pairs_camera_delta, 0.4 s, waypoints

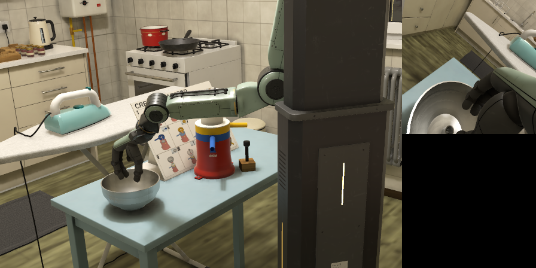R -224 129 1583, 5 95 32, -80 -16 58, 38, tips 19 28 148, 30 84 150, 8 84 150, -14 49 80. Base. Camera 723, -5 -95 -32

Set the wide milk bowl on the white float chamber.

position x=+3 y=+60 z=+21 grip=-7 thumb thumb_x=+0 thumb_y=+5 thumb_z=+0 index index_x=+0 index_y=-4 index_z=+0 middle middle_x=+0 middle_y=-4 middle_z=+0 ring ring_x=+0 ring_y=+0 ring_z=+0 | base forward=+0 left=+0 turn_left=+0.0
